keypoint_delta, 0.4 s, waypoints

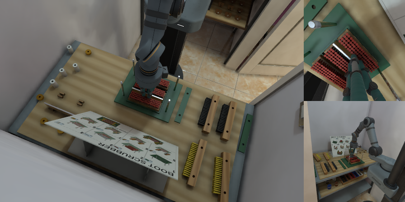R 19 764 381, 0 100 1, -37 1 -93, 15. Base. Camera 838, 5 91 41, 100 -5 0

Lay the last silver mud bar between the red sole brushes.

R500496500504501511495500489 B500500500
